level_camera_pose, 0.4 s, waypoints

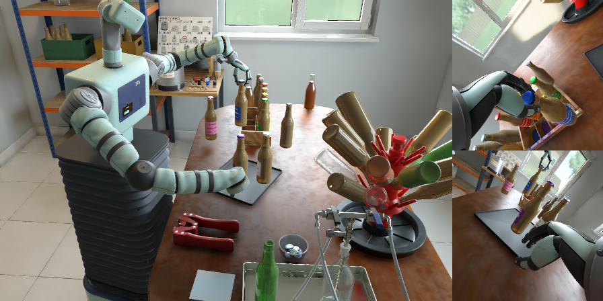R 31 802 1126, -11 95 29, 35 -24 90, 30, tips 12 18 104, 20 61 105, 5 61 106. L 74 590 1699, 0 100 -1, -100 0 9, 21, tips 13 -21 105, 21 -54 106, 6 -54 105. Base. Camera 899, 0 49 87, 100 0 0
R508701532489595529535476590030t500500500i500500500m500500500 L518648675500600499400500509021t500500500i500500500m500500500 B500500500

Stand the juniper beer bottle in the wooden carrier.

Rt500501500i500499500m500499500 L524648712500600500405500469006t503477492i497513496m499510496
